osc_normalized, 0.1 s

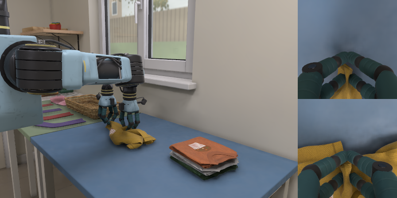R 540 30 41, 0 0 -100, -10 -99 0, 0, tips 18 -5 131, 19 5 132, -19 9 130, -19 -10 130. L 540 198 36, -1 0 -100, 100 -1 -1, 0, tips 19 5 131, 19 -4 132, -19 -8 130, -19 9 130. Base. Camera -124 -758 392, 69 69 -21, 71 -70 1

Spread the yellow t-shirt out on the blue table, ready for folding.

[0.000, 0.000, 0.000, 0.000, 0.000, 0.000, 1.00, 0.000, 0.000, 0.000, 0.000, 0.000, 0.000, 0.000, 0.000, 0.000, 0.000, 0.000, 0.000, -0.002, 0.001, -0.002, 0.000, 0.000, 0.000, 1.00, 0.000, 0.000, 0.000, 0.000, 0.000, 0.000, 0.000, 0.000, 0.000, 0.000, 0.000, 0.000, 0.000, 0.000, 0.000]
